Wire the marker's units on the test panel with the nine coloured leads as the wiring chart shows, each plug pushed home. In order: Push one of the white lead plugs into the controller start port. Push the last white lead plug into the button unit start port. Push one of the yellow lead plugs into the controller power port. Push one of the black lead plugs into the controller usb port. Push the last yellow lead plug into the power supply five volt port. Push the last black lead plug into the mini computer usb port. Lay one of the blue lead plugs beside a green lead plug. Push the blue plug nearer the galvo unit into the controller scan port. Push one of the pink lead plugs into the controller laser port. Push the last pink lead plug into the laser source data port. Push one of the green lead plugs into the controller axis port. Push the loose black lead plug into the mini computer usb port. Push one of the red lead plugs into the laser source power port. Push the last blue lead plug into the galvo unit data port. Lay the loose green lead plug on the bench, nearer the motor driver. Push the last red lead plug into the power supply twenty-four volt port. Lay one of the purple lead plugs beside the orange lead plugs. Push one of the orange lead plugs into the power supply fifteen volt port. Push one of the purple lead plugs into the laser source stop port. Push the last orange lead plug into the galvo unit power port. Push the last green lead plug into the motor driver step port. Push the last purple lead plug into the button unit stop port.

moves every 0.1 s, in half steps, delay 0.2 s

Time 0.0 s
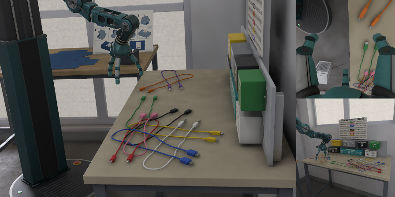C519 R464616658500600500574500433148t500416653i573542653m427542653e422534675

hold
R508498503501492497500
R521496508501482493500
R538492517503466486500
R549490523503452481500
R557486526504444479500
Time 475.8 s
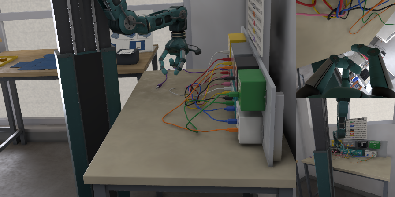C519 R516607625473576442468436431038t500530606i522513652m478513653e473550607

R500500500 B475501468
B463502452
B453502440
R499500507 B447503434
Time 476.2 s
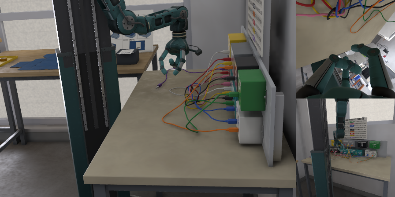C519 R515607626468577444462436433038t500530606i522513652m478513653e471550612

B444503429
B446503431
B451503438
B460502448
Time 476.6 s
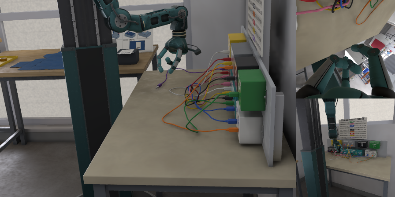C519 R512607634458576451450436442038t500530606i522513652m478513653e466550628

B471501463
B484501480
B493501497
R500500496 B493500516
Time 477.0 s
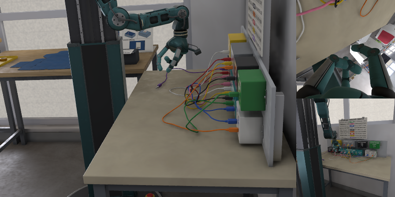C519 R512607638453576456444435448038t500530606i522513652m478513653e465550636

B487500534
B480500549
B475499561
B471499570
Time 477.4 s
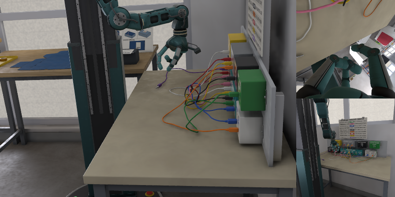C519 R513607648456577454448436444038t500530606i522513652m478513653e466550645

R498498505500498500500 B469498573
B470498571
B473499565
B478499553
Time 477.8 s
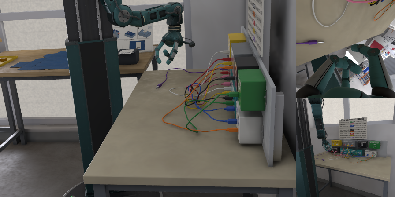C519 R511607675465576446459436435038t500530606i522513652m478513653e466550659

B484499540
R501500497 B491500523
hold
R501500493500502500500
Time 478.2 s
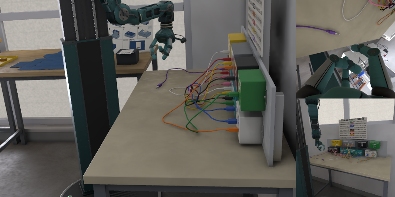C519 R506607695474576441469435430038t500530606i522513652m478513653e464550675

hold
hold
hold
hold
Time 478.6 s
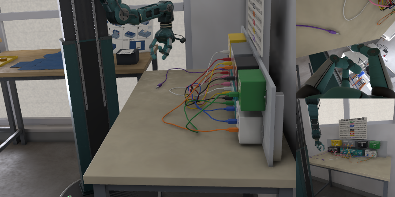C519 R507607693473576441468436430038t500530606i522513652m478513653e464550675

hold
hold
R501500497
hold
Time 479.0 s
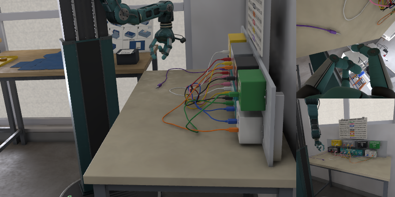C519 R507607694473576441468435431038t500530606i522513652m478513653e464550675

R500502500
R498514501
R497532499
R496552495
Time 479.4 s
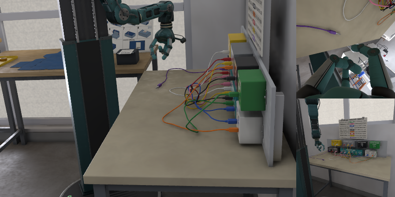C519 R507608693473576441468435431038t500530606i522513652m478513653e464550675

R495566493
R495574493
R498574494502498499500
R498574494
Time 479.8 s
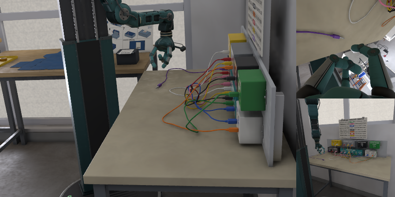C519 R506621692473576441469435431038t500530606i522513652m478513653e465550676

R498572496
R497558499
R500540500
R500522500
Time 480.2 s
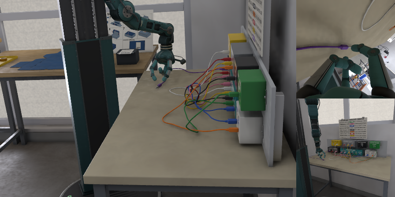C519 R505636691473576441469435431038t500530606i522513652m478513653e469547679

R500512500
hold
hold
hold
